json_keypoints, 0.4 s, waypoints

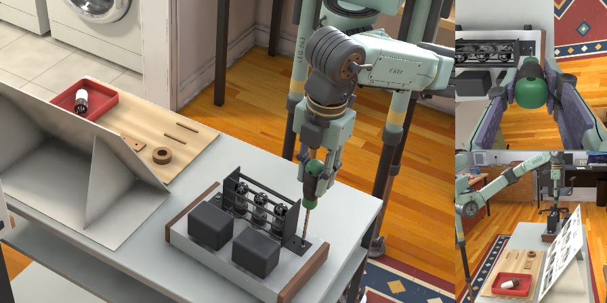R 760 124 231, 0 0 -100, 18 98 0, 31. Base. Camera 1631 356 1037, -69 -32 -65, -45 89 4
{"arm": {"points": [760.2, 123.8, 350.5, 755.8, 99.0, 230.5, 765.2, 149.3, 230.6]}, "base": [0.0, 0.0, 0.000]}

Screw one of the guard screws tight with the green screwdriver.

{"arm": {"points": [759.5, 121.5, 352.1, 773.1, 107.1, 232.2, 747.2, 136.8, 232.1]}, "base": [-0.1, 0.2, 0.000]}
